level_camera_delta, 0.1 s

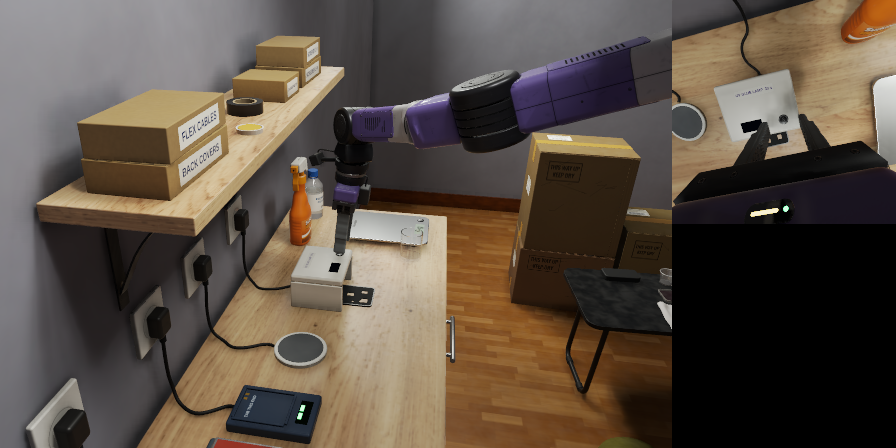R 20 554 1074, -10 100 2, 18 0 98, 50. Camera 665, 1 43 90, 100 -1 0

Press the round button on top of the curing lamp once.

R493506501500500500460
